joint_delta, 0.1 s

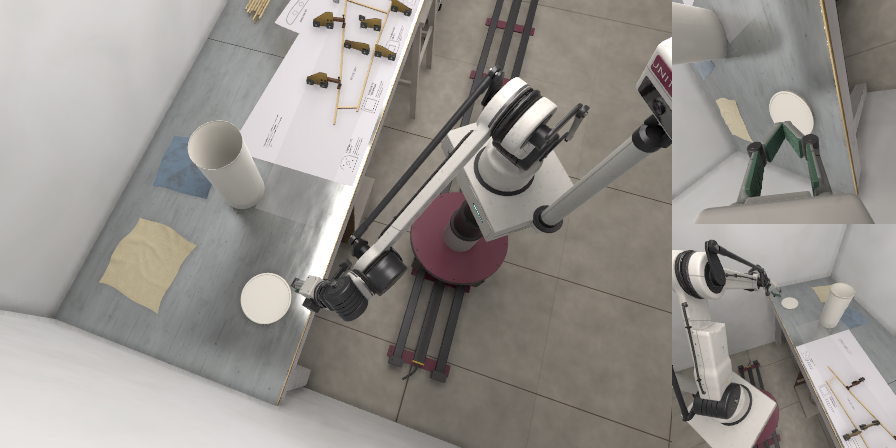R joints -24 33 124 -35 77 -14, 766 182 1003, 44 -41 -80, -52 60 -60, 0. Torso joints 414. Base. Camera 681 432 2121, -6 -33 -94, -95 31 -5

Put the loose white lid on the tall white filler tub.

R522579526467448440500 B500500500
